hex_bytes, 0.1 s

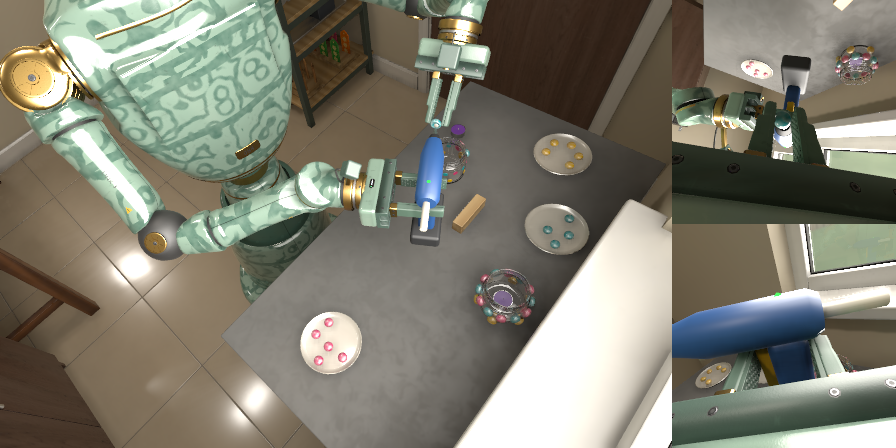R 74 590 399, 98 0 -20, -20 -1 -98, 44. L 90 557 542, -29 70 -65, 92 1 -40, 18. Base. Camera 1625, -13 84 52, 99 16 0

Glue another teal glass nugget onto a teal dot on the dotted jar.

7FA80D80080080080081282D80F7DF800800800DD3800800800
